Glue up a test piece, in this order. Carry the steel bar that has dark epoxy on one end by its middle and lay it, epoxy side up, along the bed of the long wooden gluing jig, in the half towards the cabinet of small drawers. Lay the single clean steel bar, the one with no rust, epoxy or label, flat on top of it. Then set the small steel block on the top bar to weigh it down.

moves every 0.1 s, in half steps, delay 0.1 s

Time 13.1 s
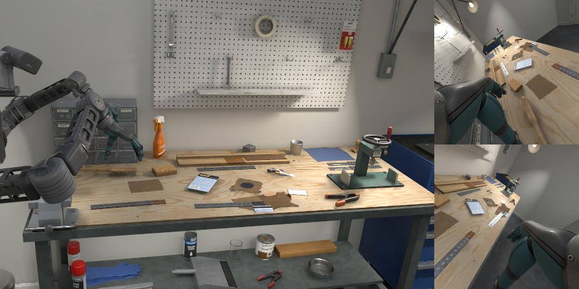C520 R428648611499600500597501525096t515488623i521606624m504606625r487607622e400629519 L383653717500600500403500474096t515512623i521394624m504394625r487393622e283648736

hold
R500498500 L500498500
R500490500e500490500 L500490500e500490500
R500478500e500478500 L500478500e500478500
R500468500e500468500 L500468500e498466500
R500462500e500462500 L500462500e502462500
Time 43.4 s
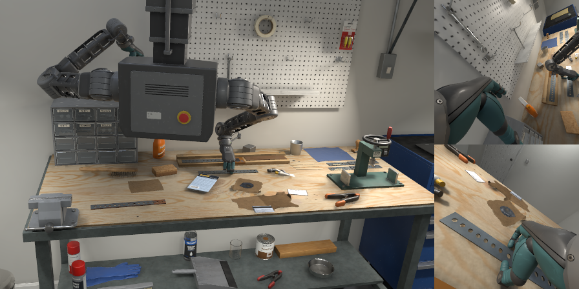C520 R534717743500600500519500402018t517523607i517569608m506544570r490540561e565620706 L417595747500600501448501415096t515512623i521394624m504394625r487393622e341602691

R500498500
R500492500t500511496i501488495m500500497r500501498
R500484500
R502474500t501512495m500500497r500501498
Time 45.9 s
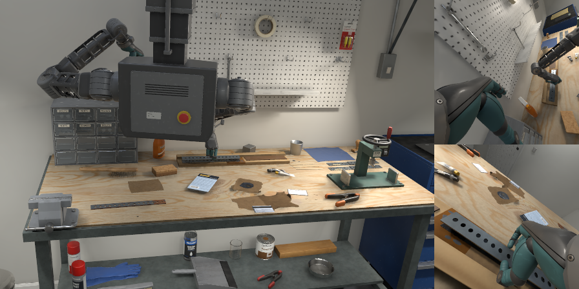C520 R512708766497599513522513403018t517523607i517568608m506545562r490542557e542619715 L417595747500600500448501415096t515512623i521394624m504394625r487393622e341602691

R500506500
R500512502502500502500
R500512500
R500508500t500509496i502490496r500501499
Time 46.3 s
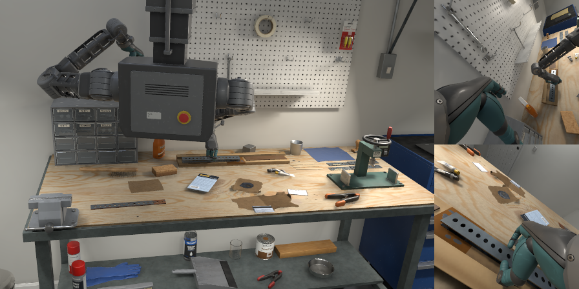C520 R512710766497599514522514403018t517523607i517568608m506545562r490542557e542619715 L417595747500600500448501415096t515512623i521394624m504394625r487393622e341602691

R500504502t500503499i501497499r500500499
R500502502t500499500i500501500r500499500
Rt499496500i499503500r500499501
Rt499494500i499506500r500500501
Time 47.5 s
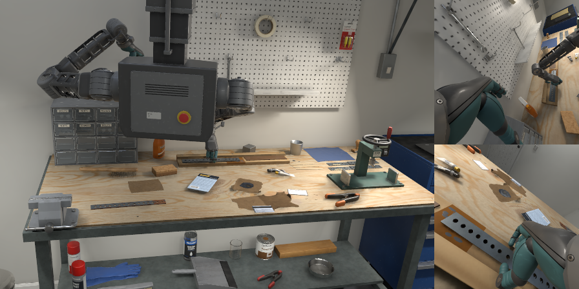C520 R512711767496599514522514404026t517519606i516575608m506544573r490540565e541620714 L417595747500600500448501415096t515512623i521394624m504394625r487393622e341602691

Rt499495503i499506503
R500490500t499491511i499514515
R500476498500498500500t500487516i499511515
R500460498498486498500t499491513i500508511
R503454496499470496500i500507504
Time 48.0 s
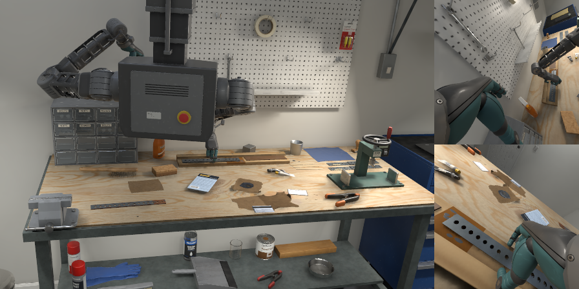C520 R512708767496599514522515404039t516510617i515584621m506544574r490540566e543618715 L417595748500600501448501415096t515512623i521394624m504394625r487393622e341602691

R514444504499454494500i500502501
R532450505499442492500t500499501
R546468501499438490500t500499500
R556484502501438490500
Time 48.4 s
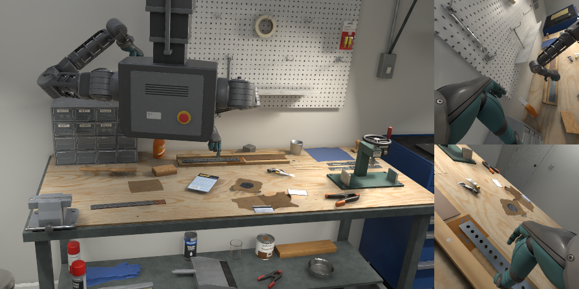C520 R515698767496599512550512414046t515505623i515589625m506544574r490540566e547611716 L417595747500600501448501415096t515512623i521394624m504394625r487393622e341602691

R562494503503438492500
R562496503503438492500
R562498503503438492500
R562498507505438493500
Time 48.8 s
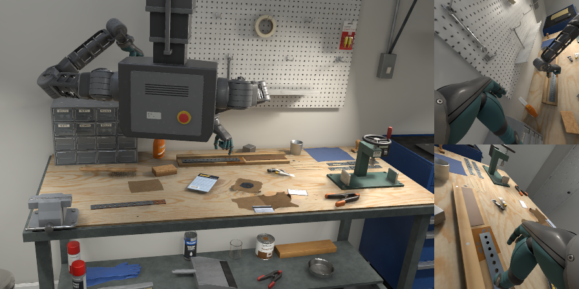C520 R527696767497599512583510445047t515505623i515589624m506544574r490540566e557605715 L417595747500600501448501415096t515512623i521394624m504394625r487393622e341602691

R563500511507438493500
R560498519507438493500
R557498527507438495500
R554500532507438497500e549472473
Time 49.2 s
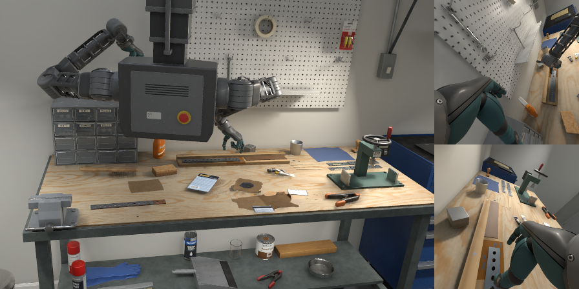C520 R540696770495599515599506487047t515504623i515589624m506544574r490540566e569600710 L417595747500600500448501415096t515512623i521394624m504394625r487393622e341602691

R549500538509438497500e545474472
R544500545510438498500e538484475
R539502548510438499500e543502468
R537502552508438499500e542508466
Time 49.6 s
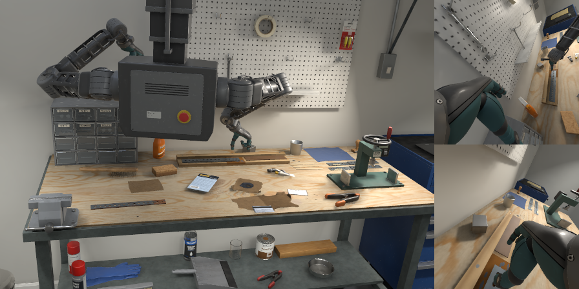C520 R550696778490598517595504531047t515504623i515589624m506544574r490540566e578595705 L417595747500600501448501415096t515512623i521394624m504394625r487393622e341602691

R534500554510438499500
R534498558510440501500
R536502560508454503500e512514488
R541502567504474503500e496524499
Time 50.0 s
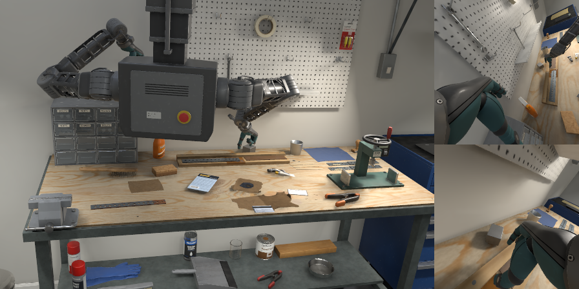C520 R556696789483597517572501569047t515504623i515589624m506544574r490540566e584596700 L417595747500600501448501415096t515512623i521394624m504394625r487393622e341602691

R542502573502490502500
R541500577502496500500
R535500564
R524502542
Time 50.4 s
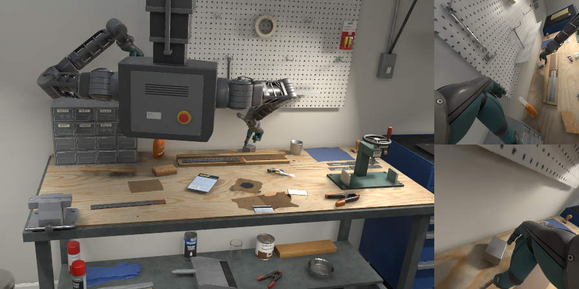C520 R565696803480597516563501578047t515504623i515589624m506544574r490540566e580601702 L417595747500600500448501415096t515512623i521394624m504394625r487393622e341602691

R513502522
hold
hold
R500500500
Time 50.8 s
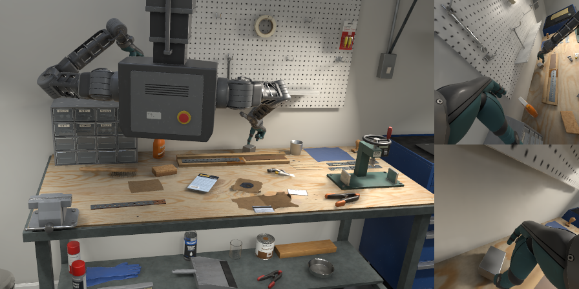C520 R568697809480597516563500578047t515504623i515589624m506544574r490540566e576603705 L417595747500600501448501415096t515512623i521394624m504394625r487393622e341602691

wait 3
Rt500499500i500501500m500500501
Rt500496501i502505501m499500512
Rt500490501i505509501m499511533
Rt500486500i506513500m499541547
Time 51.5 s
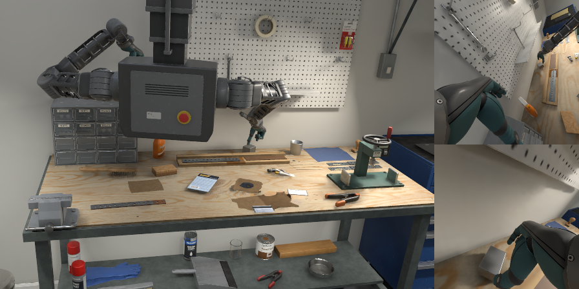C520 R568697809480597516563500578049t515503623i515591625m506543577r490540566e576603705 L417595747500600500448501415096t515512623i521394624m504394625r487393622e341602691

Rt500488499i507511499m501555538
Rm501550518
Rm501528502
Rm501512499
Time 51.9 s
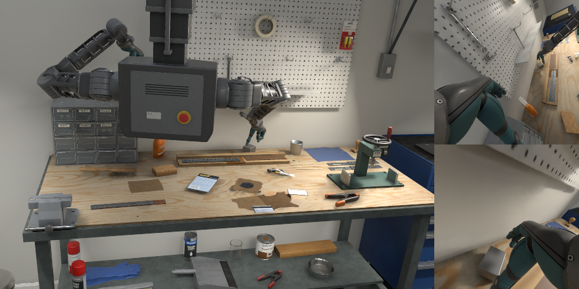C520 R568697809480597516563500578096t515488623i523605624m506594626r490540566e576603705 L417595747500600500448501415096t515512623i521394624m504394625r487393622e341602691

hold
R498506502t500511501i500492501m500488500
R493516503m500488500
R489524504t500507501i500493501m500489500
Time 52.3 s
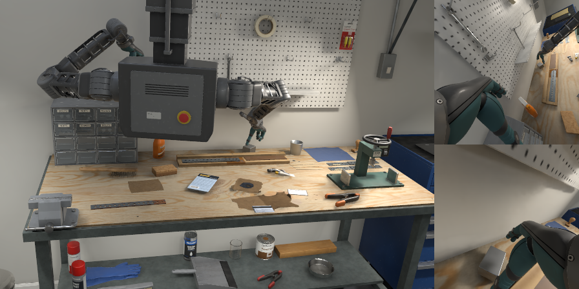C520 R568697809480597516563500578096t515490624i524604625m507604625r490540566e576603705 L417595747500600500448501415096t515512623i521394624m504394625r487393622e341602691

R489526508500502500500t500504500i500495500
R489528508i500499500m500499500
R489528508t500509501i500497501m500497500r500500499
R489530508t500503500i500499500m500498500r500500501
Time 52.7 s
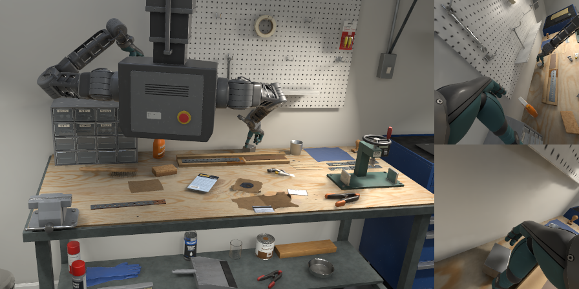C520 R566702811480597516563500577079t515500624i524595626m506593625r490540566e571607707 L417595747500600500448501415096t515512623i521394624m504394625r487393622e341602691

R491526509t500509501i500494501m500495500r500500499
R491520507t500500499i500501500m500501500r500500501
Rt500496499i500500499m500502500
Rt500494499
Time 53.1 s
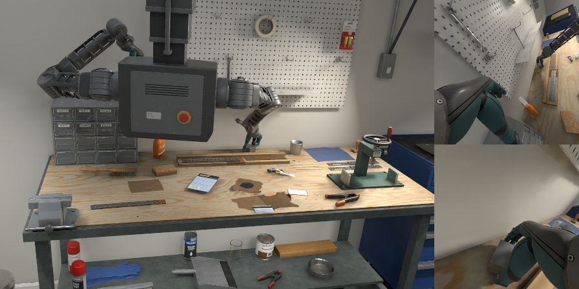C520 R564707812480597516563500577069t515507625i524592626m506589625r490540565e566612709 L417595747500600500448501415096t515512623i521394624m504394625r487393622e341602691

Rm500502500
hold
Rt500506500i500494500m500495500
Rm500495500
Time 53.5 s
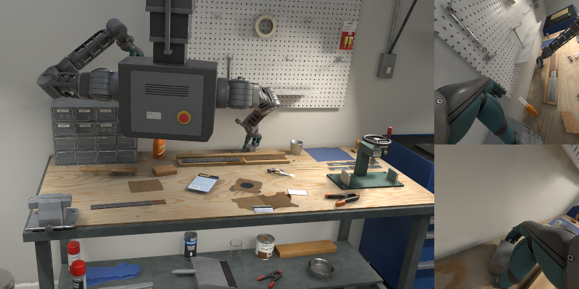C520 R564708812480597516563500577076t515501624i524593625m506593625r490540566e566612709 L417595747500600501448501415096t515512623i521394624m504394625r487393622e341602691

Rt500506500i500493500m500495500
Rt500505500i500494500m500495500
Rt500505500i500494500m500495500
Rt500505500i500499500m500495500
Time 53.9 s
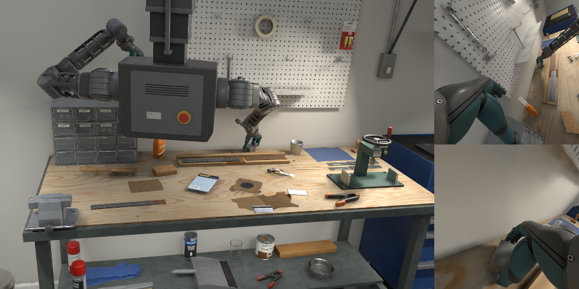C520 R564708812480597516563500577062t515509624i524585625m506586625r490540566e566612709 L417595747500600501448501415096t515512623i521394624m504394625r487393622e341602691

Rt500505500m500500499
R498502498t500504500m500501500
Rt500507500i500495500m500495499r500500499
Rt501524496i499485499m499485497r500500497
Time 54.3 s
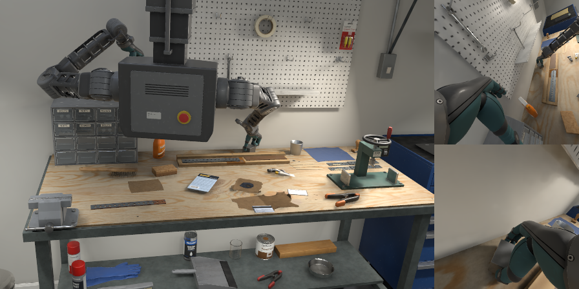C520 R564708812480597516563500577058t515513624i524586625m506586625r490540566e566612709 L417595747500600501448501415096t515512623i521394624m504394625r487393622e341602691

Rt503540489i498476497m499477494
Rt504545485i498475496m499476493r500500497
Rt504545484i498474495m500475493r500500497
Rr500500497
Rr500500497
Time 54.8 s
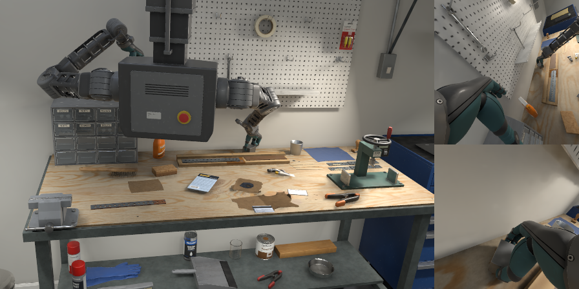C520 R564708812480597516563500577053t515515624i524583625m506583625r490540562e566612709 L417595747500600501448501415096t515512623i521394624m504394625r487393622e341602691

Rr500500497
hold
R498494500r500501498
R498480500
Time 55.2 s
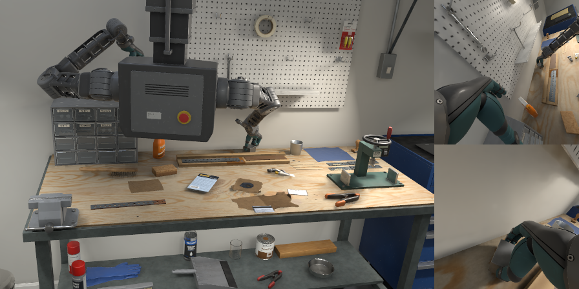C520 R564708812480597516564500577053t515515624i524583625m507584625r490540559e566612709 L417595747500600501448501415096t515512623i521394624m504394625r487393622e341602691

R500458502
R503430507t506545484r500501498
R487424494500506500500
R455438461500518500500
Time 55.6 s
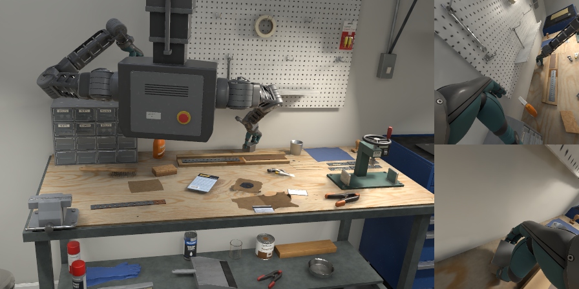C520 R563702812480597516563500577053t514515624i524583625m507583625r490541557e570608708 L417595747500600500448500415096t515512623i521394624m504394625r487393622e341602691

R425466434500528500500r500501499
R412480426502532500500e513468496
R410490426500532500500e495480505
R410492424500532500500
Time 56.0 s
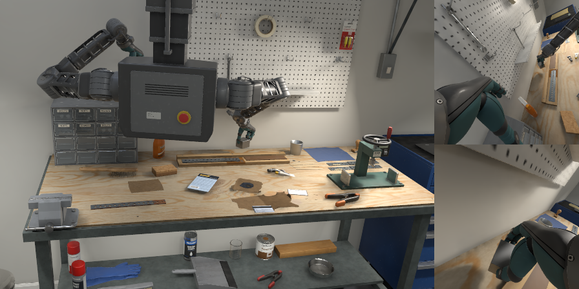C520 R551694800483597519576500565053t514515624i524583625m507583625r490543555e575599706 L417595747500600500448501415096t515512623i521394624m504394625r487393622e341603691

R411494422500534500500
R409494422500534500500
R408494424498532502500
R408494424498532502500
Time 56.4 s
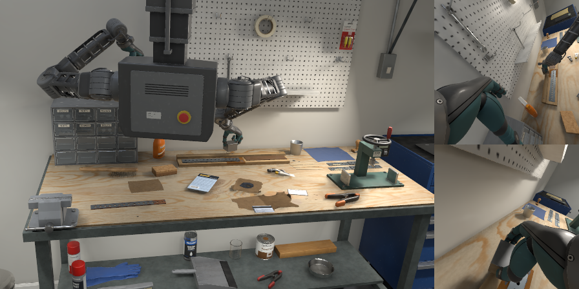C520 R533694785488597523589500546053t514515624i524583625m507583625r490543555e571599709 L417595747500600500448501415096t515512623i521394624m504394625r487393622e341602691

R414496428498530500500
R423498436498528500500
R443506451500520500500
R466516471500510500500
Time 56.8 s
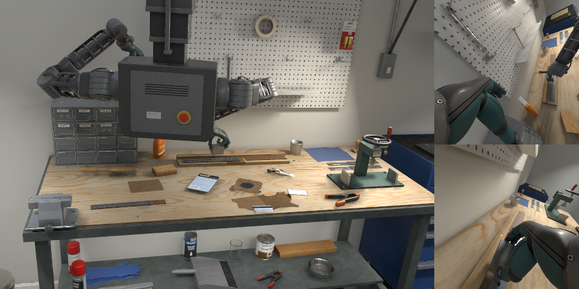C520 R516694770493597525596500526053t515515624i524583625m507583625r490543555e562602713 L417595747500600500448500415096t515512623i521394624m504394625r487393622e341602691

R486518488
R494506497t507546484m498475494
R500498500
R500494500
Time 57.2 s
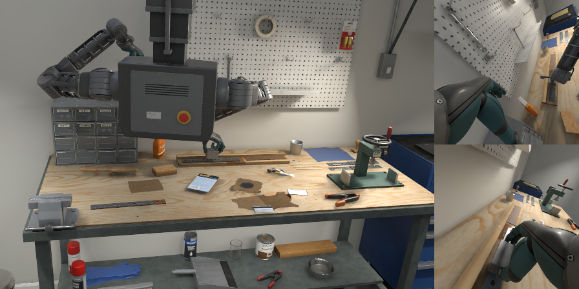C520 R511698766494597525598500522053t515515624i524583625m506583625r490543555e558606714 L417595747500600500448501415096t515512623i521394624m504394625r487393622e341602691

hold
hold
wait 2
Rt503546483
R501492504
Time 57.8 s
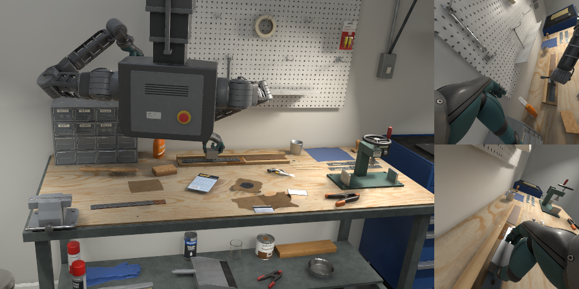C520 R511698766494597525598500522053t517514625i523583625m505582626r490543555e558606714 L417595747500600500448501415096t515512623i521394624m504394625r487393622e341602691

hold
hold
R500494500
R500496500
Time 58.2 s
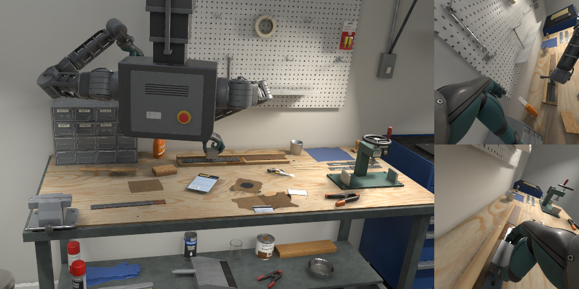C520 R511697766494597525598500522053t516514624i523583625m505582626r490543555e558606714 L417595747500600500448501415096t515512623i521394624m504394625r487393622e341602691

R500500500
R500506500
R500510500t503546484m501476493
R500508500500502500500
